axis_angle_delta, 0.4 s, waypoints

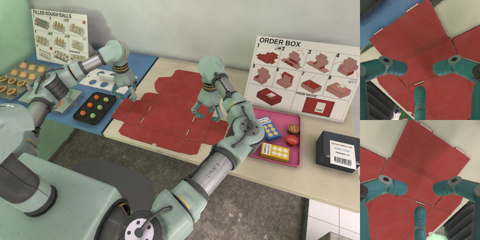R 587 -192 876, -9 0 -100, -100 0 9, 40, tips 0 -28 133, 24 14 132, -24 14 132. L 587 194 877, -9 0 -100, 100 0 -9, 40, tips 0 28 132, 24 -14 132, -24 -14 132. Base. Camera -17 -370 1593, 58 30 -76, 37 -92 -8

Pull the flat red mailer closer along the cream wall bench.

right position: 4.8 -1.7 -5.4; rotation: 0.32 -0.73 0.60 0.8; gripper: 4.0; thumb: 0.0 0.0 0.0; index: 0.0 0.0 0.0; middle: 0.0 0.0 0.0
left position: 4.6 1.8 -5.3; rotation: 0.29 -0.95 -0.10 0.5; gripper: 4.0; thumb: 0.0 0.0 0.0; index: 0.0 0.0 0.0; middle: 0.0 0.0 0.0
base: 0.0 0.0 0.0
